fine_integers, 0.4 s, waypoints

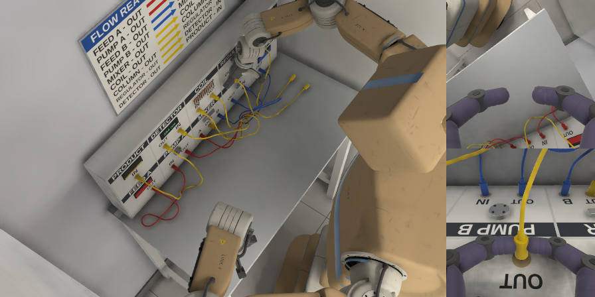R 540 -386 164, 33 -12 -94, 34 94 0, 7, tips 0 -11 128, 0 12 129. L 333 181 232, 9 -11 -99, 77 64 0, 22, tips 0 20 130, 0 -19 131. Base. Camera 134 492 1390, 25 -44 -86, -93 -35 -9
53965,-38641,16413,4861,27480,-882,655,0,-1115,12767,0,1199,12920,33302,18055,23164,12734,27269,-860,2195,0,1955,12966,0,-1900,13081,0,0,0

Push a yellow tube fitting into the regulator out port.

54387,-38740,16633,4881,27440,-867,0,0,524,11708,0,-1680,10531,33398,18002,23137,12735,27277,-867,2134,0,2017,12986,0,-1877,13069,34,-5,3
